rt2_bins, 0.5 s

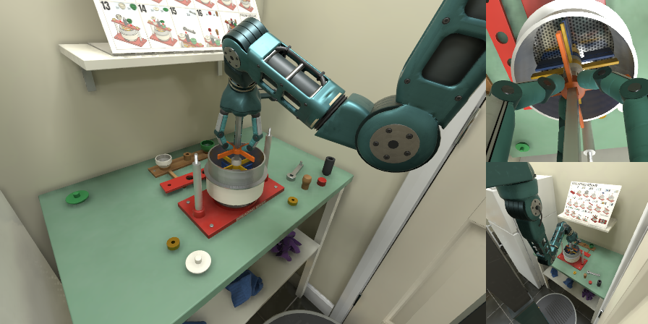R 417 81 968, 4 1 -100, -83 56 -2, 18, tips 0 -12 151, 18 10 152, -17 10 152. Base. Camera 1 360 1237, 68 -50 -53, -55 -83 6

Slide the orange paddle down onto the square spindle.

0 128 128 128 128 128 128 220 127 118 133 147 137 138 109 134 137 128 128 128
